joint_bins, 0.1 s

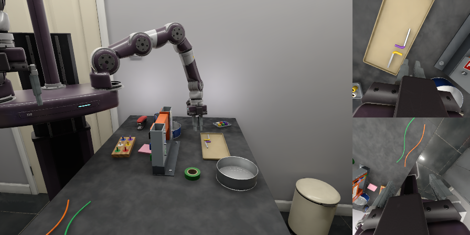R joints -16 -3 12 120 0 50 16, 332 -110 369, 0 0 -100, 0 -100 0, 94. L joints 81 67 -4 97 -149 -26 49, 177 593 72, 21 -9 -97, -37 -93 0, 18. Torso joints 807. Base. Camera 927 -55 501, -77 53 -35, 57 82 -1

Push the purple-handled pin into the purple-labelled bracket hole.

128 128 128 128 128 128 128 255 122 137 126 116 123 122 130 49 128 128 128 128
